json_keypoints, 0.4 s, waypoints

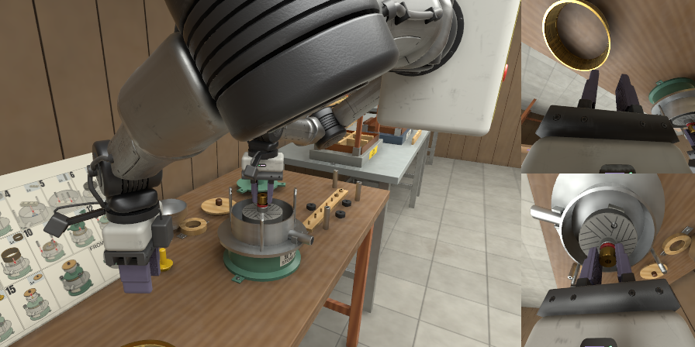R 336 140 174, 0 0 -100, 88 48 0, 24. L 306 521 189, -1 0 -100, 53 -85 0, 30. Base. Camera -71 789 505, 50 -79 -34, -84 -54 1
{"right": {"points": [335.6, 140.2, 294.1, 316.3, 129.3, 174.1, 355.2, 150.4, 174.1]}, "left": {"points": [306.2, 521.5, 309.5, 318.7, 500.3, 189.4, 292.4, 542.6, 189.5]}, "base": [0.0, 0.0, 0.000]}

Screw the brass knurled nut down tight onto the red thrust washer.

{"right": {"points": [334.4, 139.6, 294.1, 310.9, 126.0, 173.9, 359.7, 153.2, 174.3]}, "left": {"points": [306.1, 521.7, 309.6, 318.6, 500.3, 189.5, 292.1, 542.6, 189.6]}, "base": [0.0, 0.1, 0.000]}
